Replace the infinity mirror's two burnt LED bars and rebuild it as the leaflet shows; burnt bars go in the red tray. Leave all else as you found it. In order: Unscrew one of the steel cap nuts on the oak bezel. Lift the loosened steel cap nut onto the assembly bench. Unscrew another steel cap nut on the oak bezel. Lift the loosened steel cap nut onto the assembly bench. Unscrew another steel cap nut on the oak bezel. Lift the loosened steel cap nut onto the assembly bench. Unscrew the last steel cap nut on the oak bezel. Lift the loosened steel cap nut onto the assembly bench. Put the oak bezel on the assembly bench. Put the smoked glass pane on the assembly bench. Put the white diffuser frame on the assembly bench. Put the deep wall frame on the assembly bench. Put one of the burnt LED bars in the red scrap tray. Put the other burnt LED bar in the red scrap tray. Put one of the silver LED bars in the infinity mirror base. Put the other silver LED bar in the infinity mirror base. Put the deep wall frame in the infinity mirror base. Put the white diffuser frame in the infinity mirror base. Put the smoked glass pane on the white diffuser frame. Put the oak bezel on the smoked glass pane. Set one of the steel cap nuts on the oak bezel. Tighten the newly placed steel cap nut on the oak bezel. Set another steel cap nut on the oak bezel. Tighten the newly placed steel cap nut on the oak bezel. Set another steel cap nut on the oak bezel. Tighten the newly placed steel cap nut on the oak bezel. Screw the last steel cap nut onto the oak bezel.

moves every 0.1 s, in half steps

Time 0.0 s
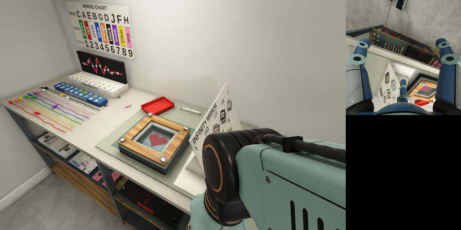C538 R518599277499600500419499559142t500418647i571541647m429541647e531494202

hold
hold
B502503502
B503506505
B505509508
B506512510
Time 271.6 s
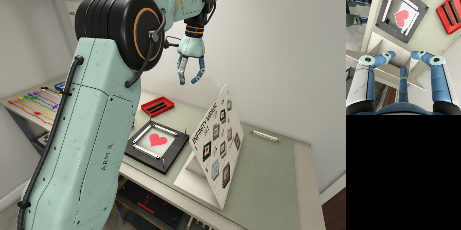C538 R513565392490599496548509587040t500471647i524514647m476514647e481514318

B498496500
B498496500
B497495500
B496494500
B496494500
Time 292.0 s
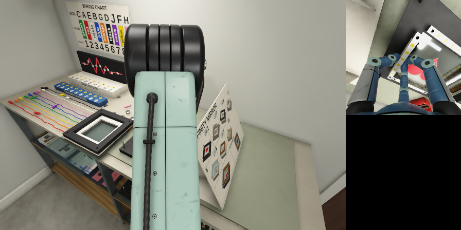C538 R498635374507600497413508548006t500484646i506506644m494506643e496521307

hold
hold
R501504498499500498500
R501508498
R499510498
R500510500
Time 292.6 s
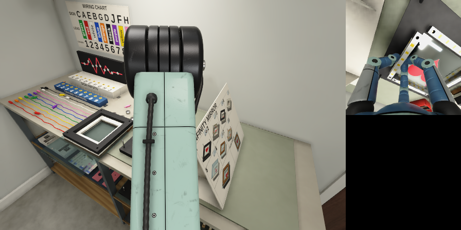C538 R499636374509600497413509548006t500484646i505506644m494506643e496521307

R500510500
hold
hold
R499510498500498500500
hold
hold
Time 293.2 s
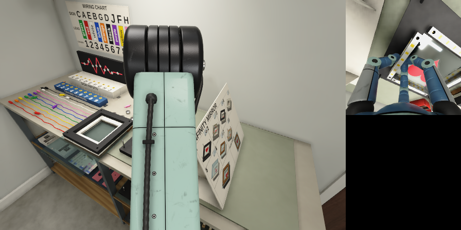C538 R499636374509600497413509548006t500484646i505506643m494506643e496521307

R496510499500502500500
R497510497
R499510496498500501500
Rm512490491
R502498501500502500500
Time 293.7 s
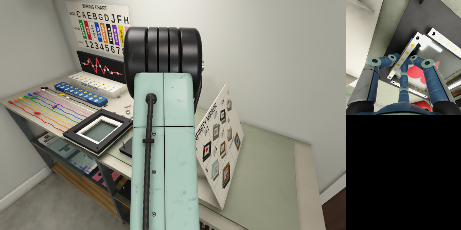C538 R498637373509600496413509548006t500484646i505506644m494506643e496522308

hold
R500500500500498500500
R500500500
hold
hold
R500506500
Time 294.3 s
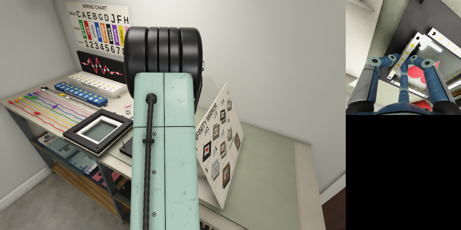C538 R498637374509600497413509548006t500484646i505506644m494506643e496522308

R500510500
R500508500
Rt500516492
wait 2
R500506500500502500500t500508497i494495496m506495496
Rt500499500i499500500m501500500
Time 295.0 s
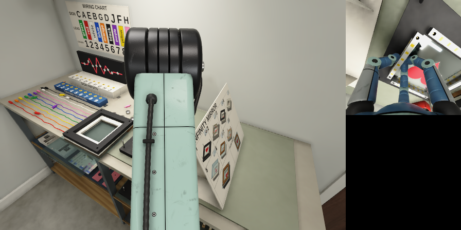C538 R498638373509600497413509548006t500483646i505506643m494506643e496522308

R500506500500502500500t500498500i502501500m498501500
Rt500496499i504502500m496502500
Rt500491500i513507502m488506502
Rt500488500i520509503m483508503
Rt500494500i523510504m480509504
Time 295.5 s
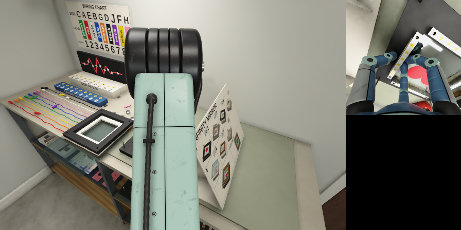C538 R498638374508600497413509549023t500473647i512509643m488509643e496522308

R500504500i522509504m481508504
R500498500t500496500i523511503m479510503
R500482500i521510503m481510503
R494462500500490500500i516508502m485508502
R480442498501468502500i500500501m501500500
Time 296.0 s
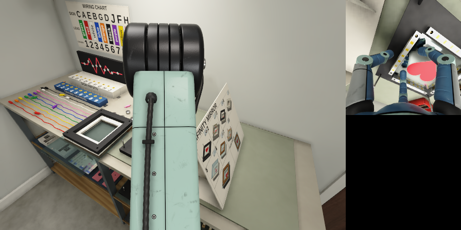C538 R498633374508600497412509547066t500467646i541522647m462522647e496520306

R459438496503446503500i490496500m508496500
R433448495503430503500i488495500m510495499
R412462495504422501500
R404478494504422501500
R400484493504422501500
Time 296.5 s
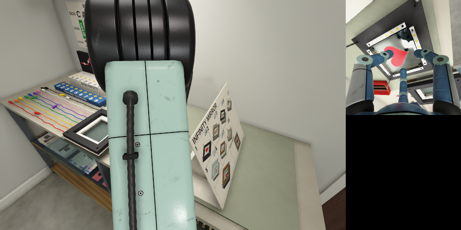C538 R479621372506600506401506485052t500467646i530517647m470517646e490513297

R400490493504422499500
R400492491507420498500
R402494492507422496500
R400494491507424496500
R400498493508422494500
